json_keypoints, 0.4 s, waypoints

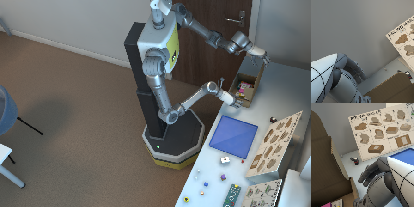R 542 -21 867, 51 51 -69, 69 -72 -2, 38, tips 14 25 134, 25 79 135, 7 79 135, -12 79 131. L 648 99 1091, 23 -4 -97, -95 18 -24, 40, tips 14 -23 134, 25 -79 135, 7 -78 135, -11 -79 131. Base. Camera 621 -1324 2587, -29 54 -79, 94 29 -15
{"right": {"points": [480.2, -82.2, 949.1, 521.9, 0.2, 867.3, 561.8, -41.4, 866.0], "thumb": [14.4, 24.9, 133.7], "index": [24.7, 78.6, 135.4], "middle": [6.7, 78.9, 135.1], "ring": [-11.8, 79.1, 131.0]}, "left": {"points": [619.5, 104.3, 1207.8, 619.0, 104.4, 1084.2, 676.0, 93.6, 1098.4], "thumb": [14.0, -22.6, 133.8], "index": [24.6, -78.8, 135.2], "middle": [6.7, -78.4, 135.1], "ring": [-11.2, -79.3, 131.1]}, "base": [0.0, 0.0, 0.000]}

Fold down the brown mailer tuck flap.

{"right": {"points": [478.9, -79.3, 936.9, 513.1, 8.1, 852.3, 567.6, -48.8, 852.3], "thumb": [11.4, 4.3, 134.4], "index": [25.0, 78.5, 135.4], "middle": [6.7, 78.6, 135.0], "ring": [-11.8, 79.0, 131.1]}, "left": {"points": [621.8, 105.1, 1200.2, 621.1, 105.1, 1076.5, 678.2, 94.3, 1090.6], "thumb": [13.8, -22.6, 133.8], "index": [24.6, -78.9, 135.2], "middle": [6.7, -78.7, 135.7], "ring": [-11.3, -79.3, 131.1]}, "base": [-0.1, -0.1, 0.000]}
